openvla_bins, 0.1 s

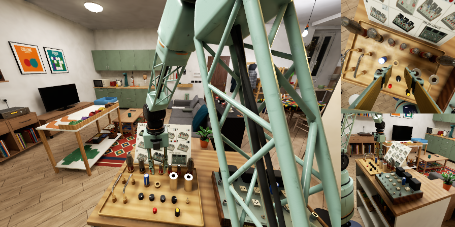R -66 308 678, 3 94 34, 99 -6 9, 47. Base. Head -17 20. Camera 1545, 0 -94 -34

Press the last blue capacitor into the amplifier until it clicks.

112 130 131 128 127 128 67 128 128 128 128 128
